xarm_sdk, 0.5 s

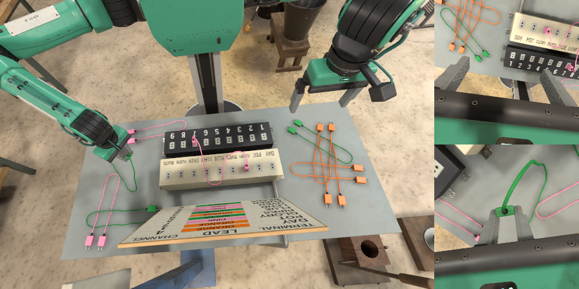R 494 -314 159, 0 0 -100, 84 -54 0, 24. L 544 277 416, 0 0 -100, 0 -100 0, 110. Camera 818 36 818, -44 -2 -90, 9 99 -7
right.set_servo_cartesian([493.9, -314.5, 158.9, -179.8, 0.1, 57.3])
right.set_gripper_position(184)
left.set_servo_cartesian([544.5, 277.3, 416.3, 180.0, 0.1, 0.0])
left.set_gripper_position(850)

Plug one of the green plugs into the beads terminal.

right.set_servo_cartesian([541.3, -231.0, 162.3, -179.7, -21.3, 79.8])
right.set_gripper_position(0)
left.set_servo_cartesian([544.6, 277.1, 416.3, 180.0, 0.1, 0.0])
